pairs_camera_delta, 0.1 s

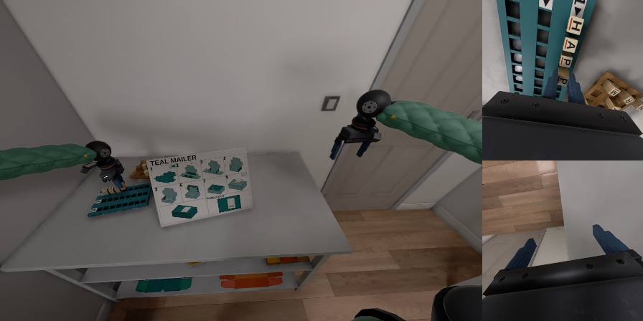R 430 -23 657, 0 78 63, -99 9 -12, 110. L -613 121 821, 0 78 63, -25 -61 75, 19. Base. Camera 1478, 0 -78 -63

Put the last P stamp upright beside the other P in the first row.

R: position x=+0 y=+0 z=+0 rotation rx=+0.1 ry=+0.0 rz=+0.0 | L: position x=-1 y=+7 z=+5 grip=-10 | base forward=+0 left=+0 turn_left=+0.0
